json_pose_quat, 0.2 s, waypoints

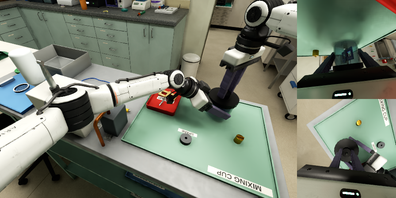R 600 -202 117, 0 0 -100, -63 77 0, 35. L 601 -204 44, 22 -79 -57, 96 26 0, 95. Camera 151 14 464, 72 12 -68, 16 -99 0
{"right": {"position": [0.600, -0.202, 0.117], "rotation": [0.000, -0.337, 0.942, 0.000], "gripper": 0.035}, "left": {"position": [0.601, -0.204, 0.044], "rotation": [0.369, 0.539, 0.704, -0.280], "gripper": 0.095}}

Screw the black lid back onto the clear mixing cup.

{"right": {"position": [0.600, -0.203, 0.116], "rotation": [0.000, -0.116, 0.993, 0.000], "gripper": 0.025}, "left": {"position": [0.601, -0.205, 0.043], "rotation": [0.363, 0.540, 0.707, -0.276], "gripper": 0.085}}
